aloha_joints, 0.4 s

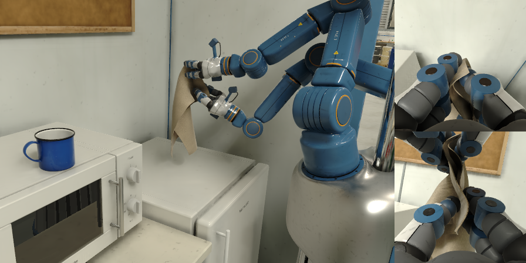R joints -37 81 9 85 -26 -85 68, 448 370 1177, 44 76 48, 81 -56 14, 0, tips 0 -11 118, 15 12 121, -15 10 120. L joints -63 58 -99 141 9 -37 133, 443 404 1257, 69 70 -17, 72 -68 11, 0, tips 0 5 116, 19 -7 119, -17 -10 120. Torso joints 286. Camera -715 722 1426, 91 -27 -31, -27 -96 5
[-1.101, 1.015, -1.728, 2.457, 0.153, -0.652, 2.315, 0.00, 0.000, 0.005, 0.116, 0.019, -0.007, 0.119, -0.017, -0.010, 0.120, -0.640, 1.413, 0.160, 1.492, -0.459, -1.482, 1.193, 0.00, 0.000, -0.011, 0.118, 0.015, 0.012, 0.121, -0.015, 0.010, 0.120, 0.286]

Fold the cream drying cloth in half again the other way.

[-1.200, 0.846, -1.799, 2.377, -0.012, -0.359, 2.258, 0.00, 0.000, -0.011, 0.104, 0.015, 0.006, 0.111, -0.016, 0.008, 0.110, -0.640, 1.267, 0.211, 1.720, -0.302, -1.365, 1.134, 0.00, 0.000, 0.009, 0.104, 0.015, -0.006, 0.111, -0.015, -0.006, 0.111, 0.286]
